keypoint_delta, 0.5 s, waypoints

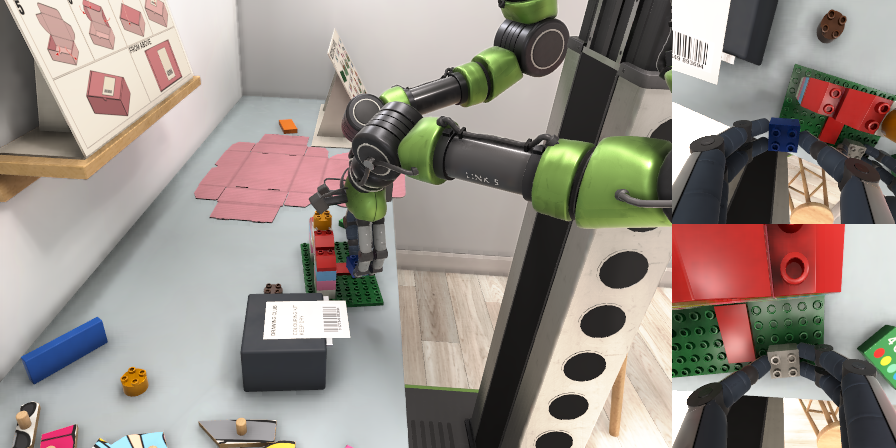R 64 505 786, -2 100 2, -13 -2 99, 25, tips 0 -21 144, 12 21 146, -12 21 146. L 53 440 647, 0 100 0, -31 0 95, 28, tips 0 23 145, 12 -23 147, -12 -22 147. Base. Camera 1281, 2 50 86, 100 -3 0

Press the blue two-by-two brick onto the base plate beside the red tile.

R501503500498500515502500486t500525489i500478491m500478492 L500500500505500485495500515t500497499i500503499m500504499 B500500500
